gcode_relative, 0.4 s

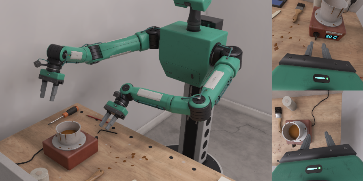R 854 -280 1112, 44 8 -90, 15 -99 -1, 50. L 692 -75 959, 83 -1 -56, -2 -100 0, 31. Camera 1622 854 1854, -69 -55 -47, -63 77 2

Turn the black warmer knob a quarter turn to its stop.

T1 G91 G1 X0.4 Y1.8 Z0.5
T2 G91 G1 X-0.9 Y1.0 Z0.7
